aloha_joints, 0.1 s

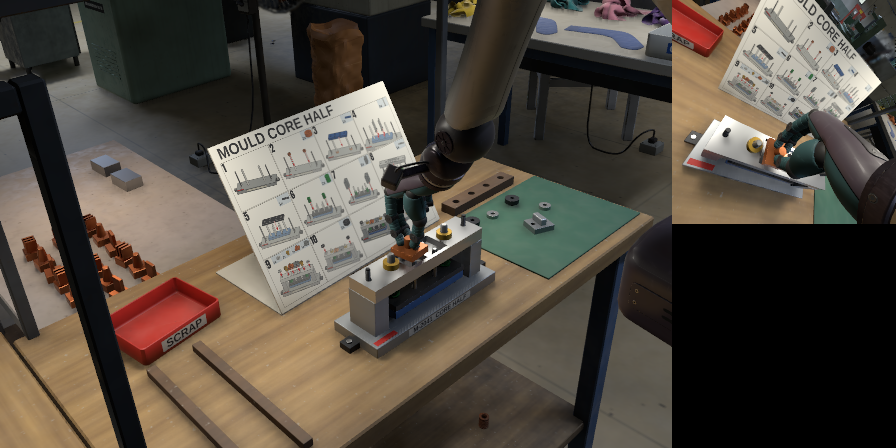R joints -30 51 -13 110 17 -14 2, 538 138 139, -2 -4 -100, 100 5 -2, 7, tips 14 35 125, 24 57 126, 6 57 125, -10 43 56, -22 42 51. Torso joints 881. Base. Camera -212 664 702, 76 -41 -50, -50 -87 -6
[-0.516, 0.883, -0.226, 1.921, 0.299, -0.239, 0.043, 0.07, 0.014, 0.035, 0.125, 0.024, 0.057, 0.126, 0.006, 0.057, 0.125, -0.010, 0.043, 0.056, -0.022, 0.042, 0.051, 0.881, 0.000, 0.000, 0.000]

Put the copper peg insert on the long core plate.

[-0.535, 0.896, -0.247, 1.904, 0.305, -0.209, 0.031, 0.00, 0.015, 0.046, 0.121, 0.023, 0.051, 0.124, 0.006, 0.052, 0.123, -0.010, 0.043, 0.056, -0.021, 0.041, 0.051, 0.881, 0.000, 0.000, 0.000]
